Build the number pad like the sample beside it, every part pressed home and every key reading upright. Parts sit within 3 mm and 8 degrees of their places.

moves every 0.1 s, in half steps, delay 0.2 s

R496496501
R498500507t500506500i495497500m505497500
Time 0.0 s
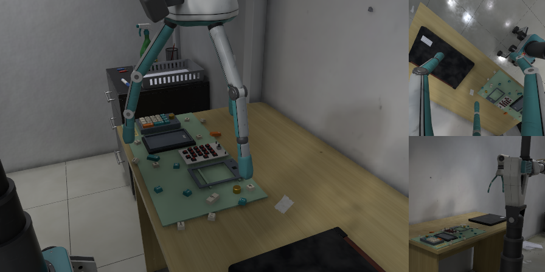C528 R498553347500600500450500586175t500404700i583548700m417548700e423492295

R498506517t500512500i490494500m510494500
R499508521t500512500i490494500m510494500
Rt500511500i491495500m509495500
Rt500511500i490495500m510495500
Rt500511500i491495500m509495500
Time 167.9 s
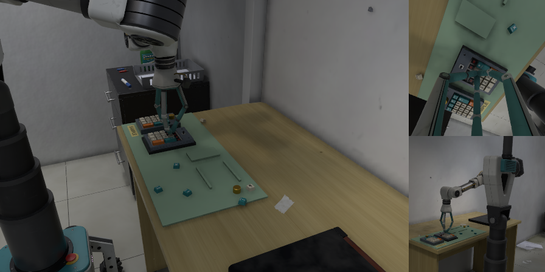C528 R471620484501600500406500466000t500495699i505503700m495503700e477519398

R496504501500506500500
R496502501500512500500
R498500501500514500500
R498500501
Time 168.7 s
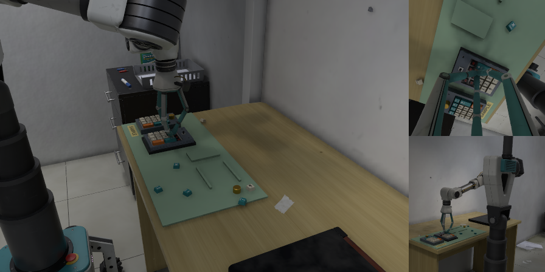C528 R471622484500600500404500472000t500494700i505502700m495502700e476521398

R498520501
R498530501
R498538501
R498542501
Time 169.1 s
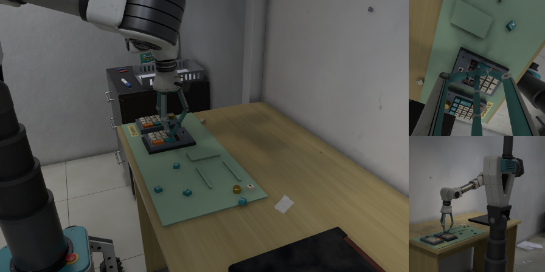C528 R471622484500600500404500472000t500494700i505502699m496503699e476521398

R498542499
hold
hold
R496520499e499504496
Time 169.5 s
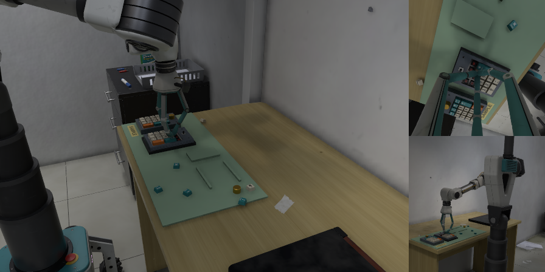C528 R471622485501600500404501472000t500495699i506503698m496503698e476522398

R496502499i492496499e502492493
R498490499t500501499i496499500m501498500
R497480497t500493500i505504501m493504501
R504478491499502498500t500487500i511507500m488507500
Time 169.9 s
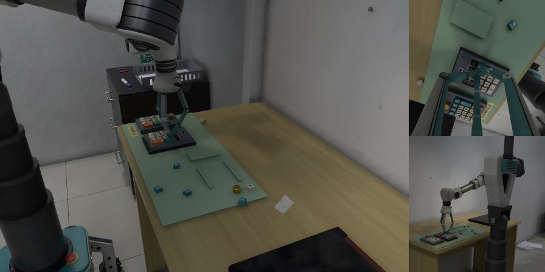C528 R471622485500600500404500472000t500494700i506502699m496503699e476521398

R513480480501504498500t500488500m489507500
R533486460502506499500i507504500m493504500
R552486440500508500500t500498500
R570488421500512500500
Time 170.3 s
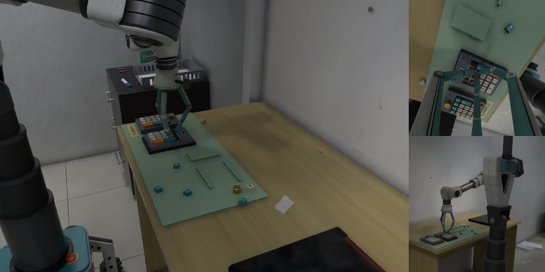C528 R472620483501600500404501473022t500482699i514508699m485509699e477519396

R581490410500514500500
R586494402500514500500
R587496400500514500500e479480423
R587498400500514500500e479478431
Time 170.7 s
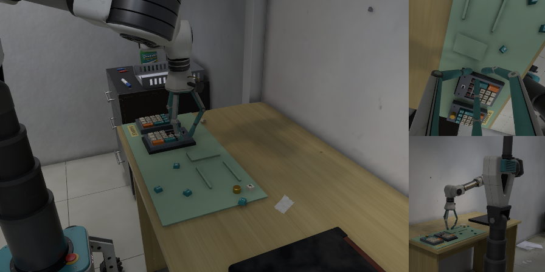C528 R483618471501600500402501480027t500480699i517510699m483510699e475516384

R587498400500516500500
R587498400500516500500
R587498400500516500500
R587498400500514500500
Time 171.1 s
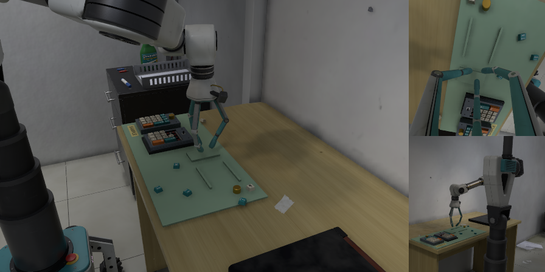C528 R499618453500600501401500488027t500480699i517510699m483510699e472513371

R586500402498514501500
R581506410498514499500e490496480
R570514421499512498500e495500489
R552522440499508498500
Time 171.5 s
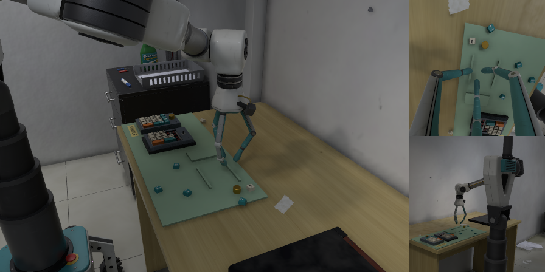C528 R515618436499600501400499497027t500480699i517510699m483510699e468511363

R533524460499506498500
R516522481
R505516495
hold
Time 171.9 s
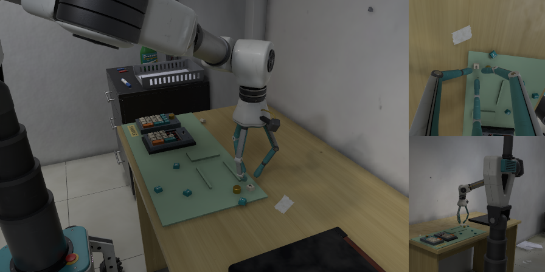C528 R525622424499600501400499503027t500480699i517510699m483510699e467512362

hold
R498498501500500500500
hold
hold
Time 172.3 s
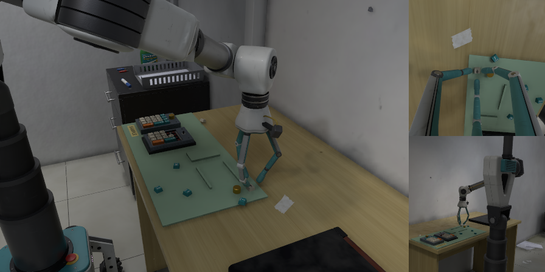C528 R526624423500600500400500504027t500480699i517510699m483510699e467513362

R496506501500498500500
R496512499498494501500
R496518499
R498516501
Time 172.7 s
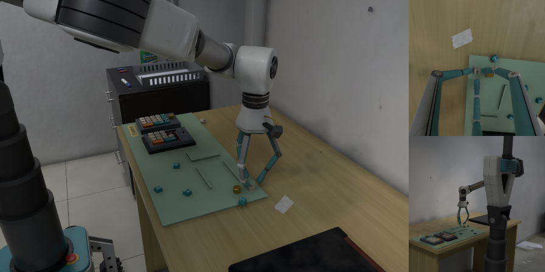C528 R526624423500600501400500504027t500480699i517510699m483510699e467513362

R498512501499500498500
R498508501t500502500i498499500m502499500
Rt500505500i496498500m504498500
hold
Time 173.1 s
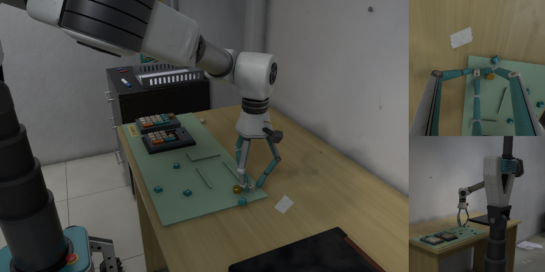C528 R526628423500600500400500501027t500480699i517510699m483510699e468515364

Rt500505500i496498500m504498500
Rt500505500i496498500m504498500
Rt500499500i500499500m504497500
Rt500503499i496497498m503498499
